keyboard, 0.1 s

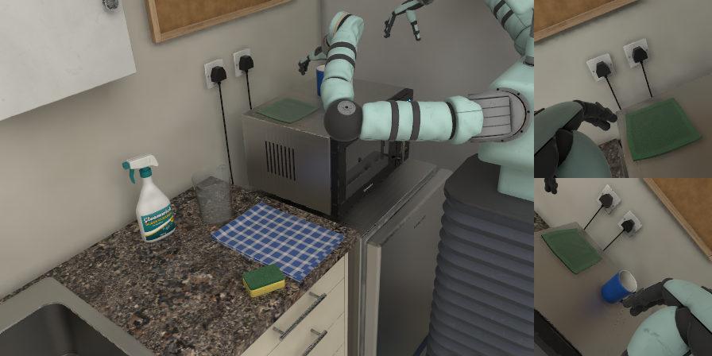R 371 390 1490, 0 100 0, -77 0 64, 81, tips 13 -10 103, 18 89 104, 3 90 105. L 129 455 1390, 18 91 38, 87 4 -50, 81, tips 13 21 97, 18 -99 98, 3 -100 99. Camera 871, -4 49 87, 100 7 0

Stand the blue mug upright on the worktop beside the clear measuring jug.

L> d3 f6 w22 i3 q1 l1 index 0 -1 -1
